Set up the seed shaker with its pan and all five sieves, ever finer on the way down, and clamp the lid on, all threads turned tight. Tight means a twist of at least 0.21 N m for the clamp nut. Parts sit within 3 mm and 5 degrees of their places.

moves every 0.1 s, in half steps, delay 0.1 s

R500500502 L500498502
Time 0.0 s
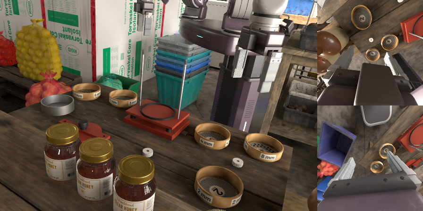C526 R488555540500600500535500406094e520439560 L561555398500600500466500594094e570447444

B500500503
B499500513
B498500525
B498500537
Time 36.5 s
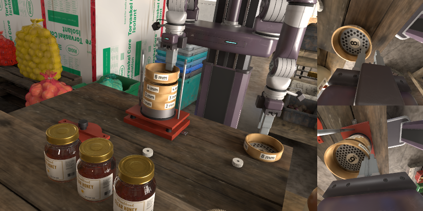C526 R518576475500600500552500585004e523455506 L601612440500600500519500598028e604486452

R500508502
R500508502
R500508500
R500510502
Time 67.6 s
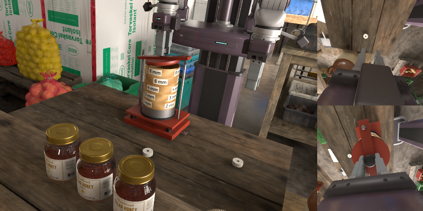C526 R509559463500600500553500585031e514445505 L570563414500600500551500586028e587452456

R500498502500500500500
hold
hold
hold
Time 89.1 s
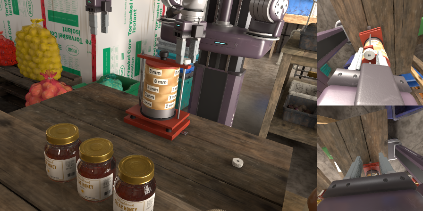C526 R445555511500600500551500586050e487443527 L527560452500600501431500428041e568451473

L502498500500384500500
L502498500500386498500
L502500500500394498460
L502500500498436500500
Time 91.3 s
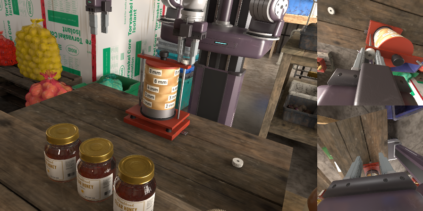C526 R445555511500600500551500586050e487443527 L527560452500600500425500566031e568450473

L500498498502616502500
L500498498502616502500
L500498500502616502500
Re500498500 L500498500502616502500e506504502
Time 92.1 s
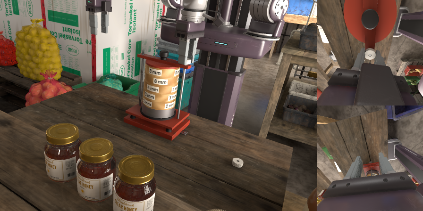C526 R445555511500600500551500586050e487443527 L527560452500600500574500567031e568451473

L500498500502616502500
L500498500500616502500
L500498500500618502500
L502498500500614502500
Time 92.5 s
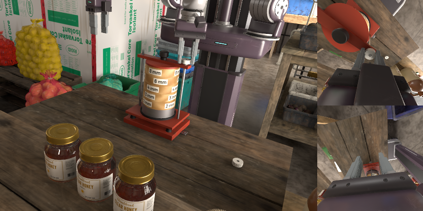C526 R445555511500600500551500586050e487443527 L527560452500600501597500474031e568451473

L502498500500606502510
L502498500500566502500
L502500502500524502500
L504500502500504502500
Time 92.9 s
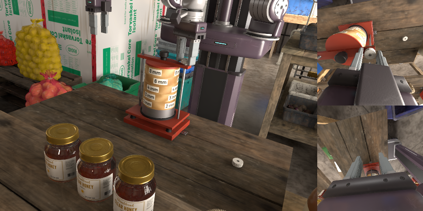C526 R445555511500600500551500586050e487443527 L527560452500600500563500422041e568451473

hold
hold
hold
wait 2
L502498500500450500500
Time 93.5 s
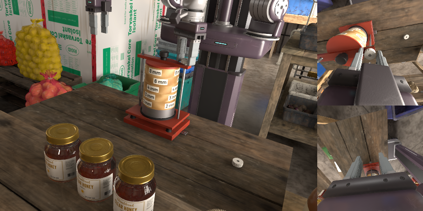C526 R445555511500600500551500586050e487443527 L527560452500600500562500422041e568451473

L502498500500400500500
L502498500500386500500
L502500502500386500500
L502500502500386500500
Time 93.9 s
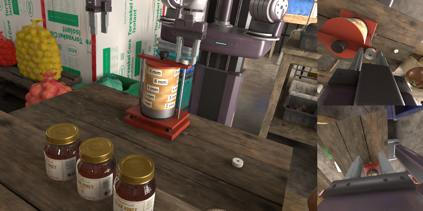C526 R445555511500600500551500586050e487443527 L527560452499600500596501470041e568451473

L504498500500384500500
L504498500502384498500
L502498502502386498500
L502500500500384500500
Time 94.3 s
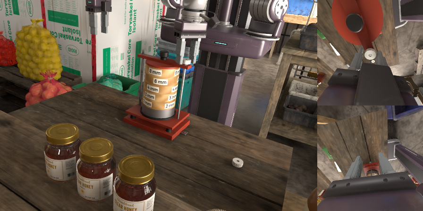C526 R445555511500600500551500586050e487443527 L527560452500600501583500556041e568451473

L502500500498384500500
L502498502500386500500
L502498502500382500500
L504498500500384498500
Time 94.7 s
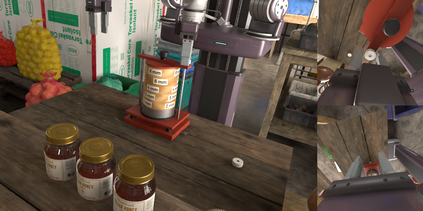C526 R445555511500600500551500586050e487443527 L527560452499600500498500600041e568450473

L504498500500386500500
Re500498500 L502498500500384500500e506504502
L502498502500386500500
L502498502500384500500
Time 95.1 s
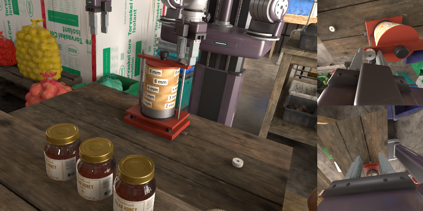C526 R445555511501600500551500586050e487443527 L527560452500600500421500561041e568451473

L502500500500382500500
L502500500500384500500
L502498500500384500500
L504498502500384500500
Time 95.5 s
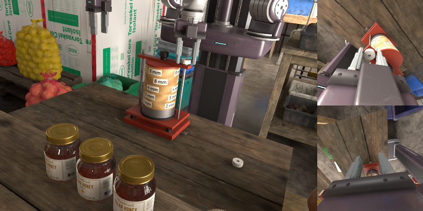C526 R445555511500600500551500586050e487443527 L527560452500600500403500476041e568451473

L504500502500386500500
L502498500500384500500
L502498500500382500500
L502500500500386500500
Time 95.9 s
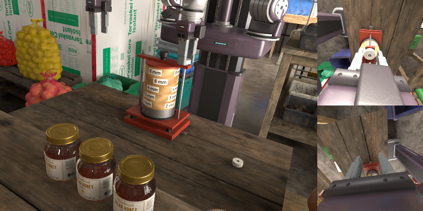C526 R445555511500600500551500586050e487443527 L527560452500600501458500409041e568451473

L502500500500394500460
L504498502500436500500
L504496502500478500500
hold
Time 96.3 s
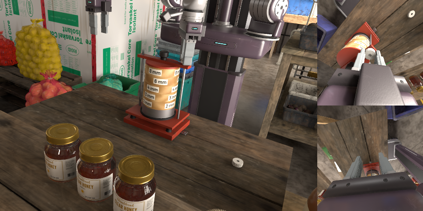C526 R445555511501600500551500586050e487443527 L527560452499600501518501402031e568451473

hold
hold
hold
L504496500498550500500
L504498500498598500500
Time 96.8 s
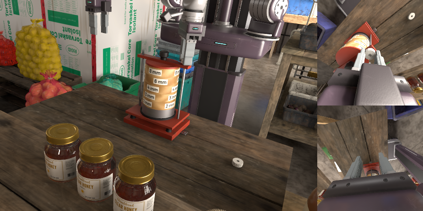C526 R445555511501600500551500586050e487443527 L527560452499600501519501402031e568451473

L504498500500614500500
L504498500500616502500
L504498498500616502500
L502498498500616502500
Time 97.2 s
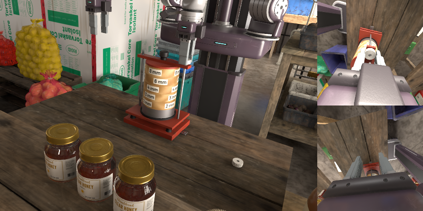C526 R445555511500600500551500586050e487443527 L527560452500600501433500425031e568451473

L502498498500618502500
L502498498500618502500
L502498498498616502500
L502498498498616502500
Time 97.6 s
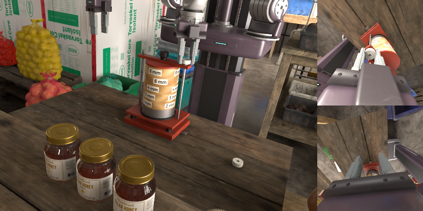C526 R445555511500600500551500586050e487443527 L527560452500600501400500495031e568451473

L500498498500616502500
L500498498500616502500
L500498498500616502500
L500498498500616502500
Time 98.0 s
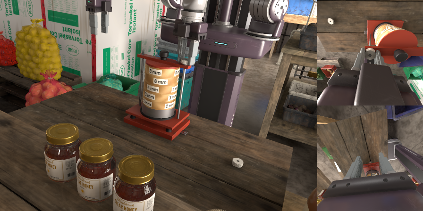C526 R445555511500600500551500586050e487443527 L527560452501600500441500581031e567451473

L500498498500618504500
L498498498502616504500
L498498500502616502500
L500498500500618502500
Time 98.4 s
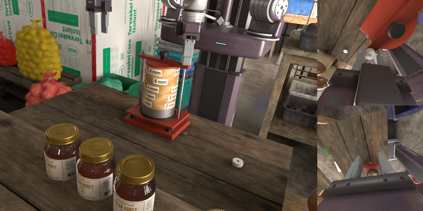C526 R445555511500600500551500586050e487443527 L527560452500600500526500597031e567450472

L500498500500616502500
L500498500500614502500
L500498500500616502500
L500498502500616502500
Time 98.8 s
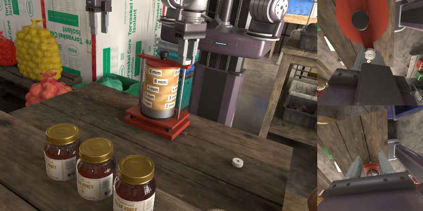C526 R445555511500600500551500586050e487443527 L527560452500600500592500540031e567450472

L500498502500614502500
L500498502500616502500
L502498502500614502500
L502498502500604502510
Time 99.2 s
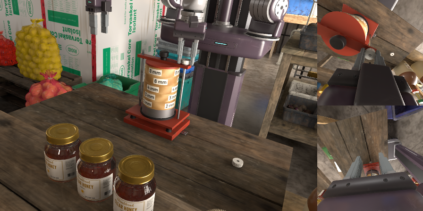C526 R445555511500600500551500586050e487443527 L527560452500600500589500454031e567450473

L502498502502564502500
L502498502502524502500
hold
hold
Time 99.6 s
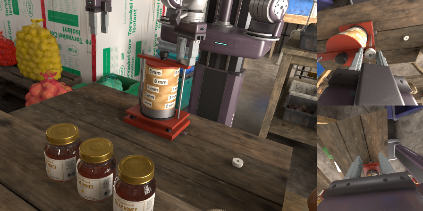C526 R445555511500600500551500586050e487443527 L527560452500600501563501423041e567450472

hold
hold
L504498500500450500500
L504498500500400498500
L502498500500386498500
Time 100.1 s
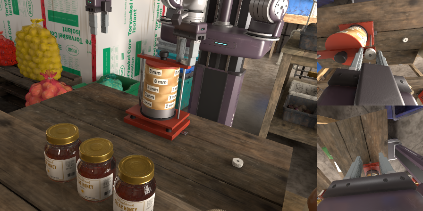C526 R445555511500600500551500586050e487443527 L527560452499600501581501442041e567450472

L502498500498384500500
L502500500498384500500
L502500502500386500500
L502498502500384500500
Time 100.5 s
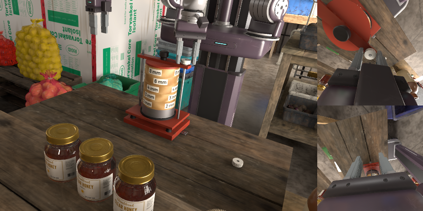C526 R445555511500600500551500586050e487443527 L527560452500600500596500526041e567450472

L502498500500384500500
L502498500500384500500
L502498500500384500500
L502498502502382500500
